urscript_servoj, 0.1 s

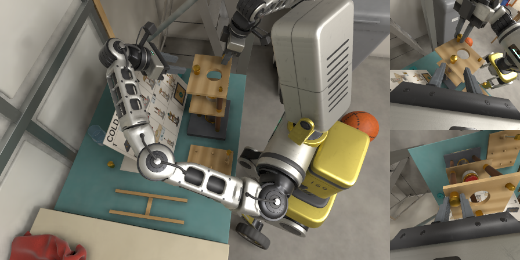R joints 121 47 -81 115 -68 98 -131, 368 -145 333, 25 10 -96, -40 91 0, 24. L joints 111 20 -85 57 -29 95 -67, 458 5 394, -38 -68 -63, -88 48 0, 44. Torso joints 285. Base. Camera 112 405 971, 28 -36 -89, -85 -53 -5
servoj([2.1102, 0.8173, -1.4108, 2.0122, -1.1923, 1.7137, -2.2844]) # right
rq_move(199) # right
servoj([1.9331, 0.3432, -1.4912, 0.9918, -0.5134, 1.6506, -1.1767]) # left
rq_move(154) # left
set_torso([0.285])
set_base([0.000, 0.000, 0.0000])

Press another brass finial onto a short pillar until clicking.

servoj([2.0930, 0.8192, -1.4203, 2.0257, -1.2022, 1.7048, -2.2813]) # right
rq_move(254) # right
servoj([1.9326, 0.3389, -1.4916, 0.9836, -0.5134, 1.6540, -1.1784]) # left
